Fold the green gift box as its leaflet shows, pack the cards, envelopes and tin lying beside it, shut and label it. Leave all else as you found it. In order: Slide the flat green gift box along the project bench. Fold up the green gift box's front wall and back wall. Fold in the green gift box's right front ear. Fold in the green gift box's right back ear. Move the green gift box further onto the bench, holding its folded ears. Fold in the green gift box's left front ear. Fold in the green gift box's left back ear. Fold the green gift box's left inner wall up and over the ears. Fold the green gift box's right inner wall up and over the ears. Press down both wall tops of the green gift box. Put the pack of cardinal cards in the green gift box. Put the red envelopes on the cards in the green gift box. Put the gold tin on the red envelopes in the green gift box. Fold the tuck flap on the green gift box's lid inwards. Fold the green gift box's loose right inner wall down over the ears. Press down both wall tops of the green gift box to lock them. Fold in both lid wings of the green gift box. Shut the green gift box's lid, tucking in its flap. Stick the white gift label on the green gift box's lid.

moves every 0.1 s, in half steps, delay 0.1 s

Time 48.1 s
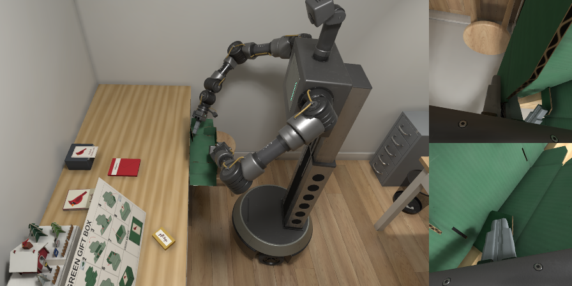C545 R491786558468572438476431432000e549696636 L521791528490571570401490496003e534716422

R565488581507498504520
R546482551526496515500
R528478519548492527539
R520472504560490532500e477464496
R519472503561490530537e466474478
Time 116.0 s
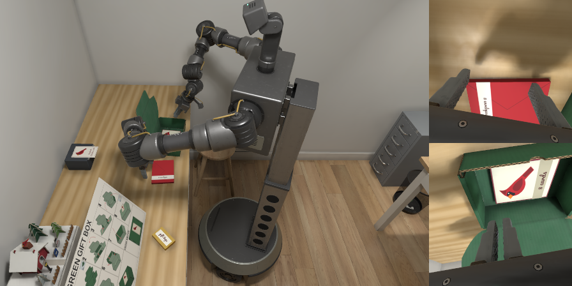C545 R461759552453588497506500400009e497664608 L436782480505600498527501596087e442688427

R492510381501500490500 L529484467500568500500e490462478
R494510380501500490491 L529484467500568500490e489458482
R495510381501500490500e453524384 L532484467498570499500
R493512384501500490500e471552400 L533486468498568499500
R485524390501498490500 L532490470500568500500
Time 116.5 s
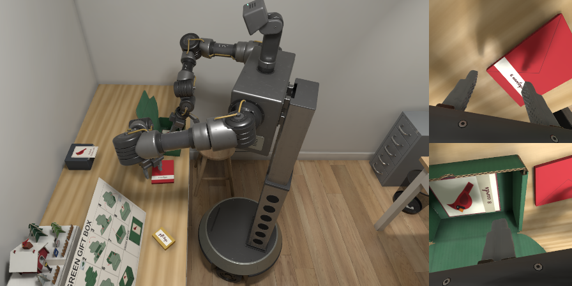C545 R459761520461592498506501400000e482670577 L445778471502600495580501560066e440679421

R470538404501498490500 L532494467500568500500
R448558444501498490500 L532494467500568500500
R438572486499500492500 L529494470500564497500
R457550507498500496500 L520496483500540497500
R484518510
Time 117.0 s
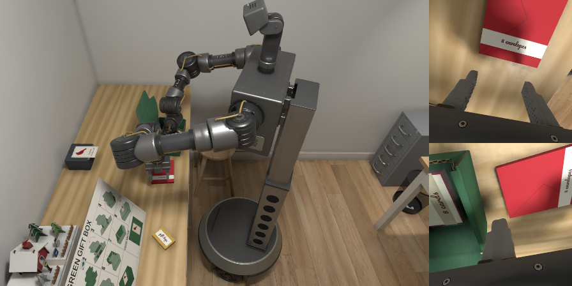C545 R447775507470595498507500400000e481681562 L452776463500600495600500508066e440677415

hold
hold
R502524501500498500500 L504526501
R502550501500496500500e507528495 L507552504500498500500
R503562503500496500500e510534495 L509562505500496500500
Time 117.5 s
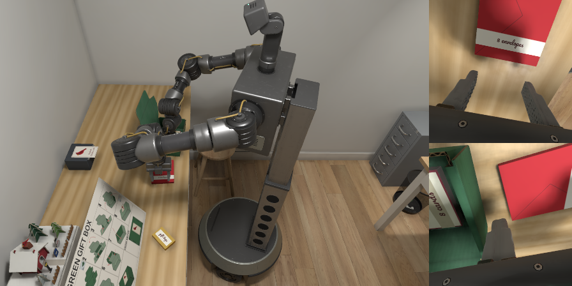C545 R448779508469595498508500400000e482683563 L453780463500600495600500508066e441678416

R503556503499496502500 L506556505500496500500
R503542500 L505542504
R503524497500498500500e508526497 L503524505
R501510493e507520498 L500510506
R501504493e506516500 L499504507
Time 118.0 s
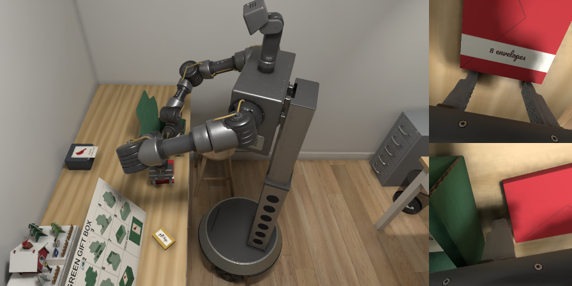C545 R448791507469595496511500401000e485693561 L454791465501600495599500510066e443688419

R501500493 L499500510
R502500491 L499498510
R501500493 L499498507
R501498493
R501494493 L499494507
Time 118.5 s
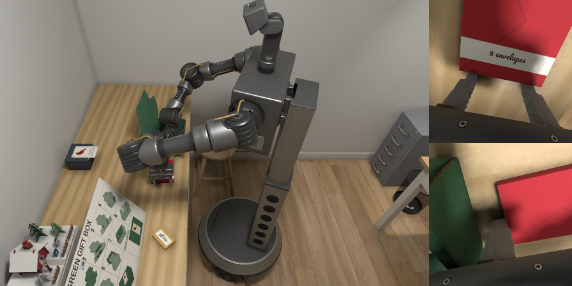C545 R448791506469595497511501401000e485694560 L454791466501600494599500510066e443688420

R501488493 L499486507
R502472494 L500472506502500501500
R502456494 L500456506
R504442495497502500500 L499442507
R504434498497504500500 L498432509500504500500e487448502
